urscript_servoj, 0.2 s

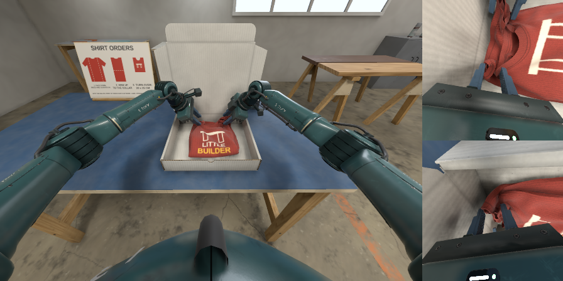R joints 73 19 -63 58 -102 65 -65, 672 -70 58, 36 48 -80, -91 0 -41, 35. L joints 75 19 -67 59 -101 63 -62, 668 60 56, 36 -46 -81, -92 -1 -40, 33. Torso joints 289. Base. Head 0 42. Camera 113 0 424, 74 0 -67, 0 -100 0
servoj([1.2786, 0.3396, -1.0992, 1.0155, -1.7776, 1.1269, -1.1419]) # right
rq_move(173) # right
servoj([1.3045, 0.3374, -1.1656, 1.0315, -1.7554, 1.1062, -1.0794]) # left
rq_move(178) # left
set_torso([0.289])
set_base([0.000, 0.000, 0.0000])
set_head([0.0006, 0.7333])

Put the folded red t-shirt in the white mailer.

servoj([1.3021, 0.3518, -1.0917, 1.0252, -1.7654, 1.1550, -1.1378]) # right
servoj([1.3265, 0.3489, -1.1586, 1.0412, -1.7435, 1.1321, -1.0751]) # left
set_base([0.000, 0.000, 0.0001])
